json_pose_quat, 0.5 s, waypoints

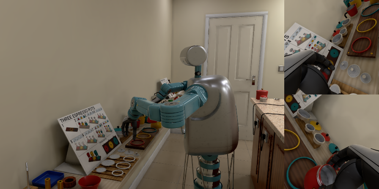R 428 -231 130, 0 -1 -100, 95 31 0, 48, tips 15 15 124, 24 78 126, 6 77 126. L 416 272 133, 0 0 -100, -82 57 0, 62, tips 15 -9 124, 24 -85 125, 6 -85 125. Base. Camera -18 1403 551, 30 -94 -16, -95 -31 0
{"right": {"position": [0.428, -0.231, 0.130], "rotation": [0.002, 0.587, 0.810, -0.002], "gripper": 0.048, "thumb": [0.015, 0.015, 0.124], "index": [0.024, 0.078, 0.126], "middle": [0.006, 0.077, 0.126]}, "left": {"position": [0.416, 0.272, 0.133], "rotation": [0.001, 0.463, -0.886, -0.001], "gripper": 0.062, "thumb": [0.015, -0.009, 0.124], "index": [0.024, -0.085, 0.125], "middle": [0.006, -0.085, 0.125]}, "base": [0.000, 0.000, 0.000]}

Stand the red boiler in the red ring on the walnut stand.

{"right": {"position": [0.432, -0.030, 0.120], "rotation": [0.002, 0.597, 0.802, -0.002], "gripper": 0.032, "thumb": [0.016, 0.026, 0.123], "index": [0.023, 0.073, 0.125], "middle": [0.006, 0.071, 0.124]}, "left": {"position": [0.415, 0.272, 0.133], "thumb": [0.015, -0.008, 0.124], "index": [0.024, -0.086, 0.125]}}
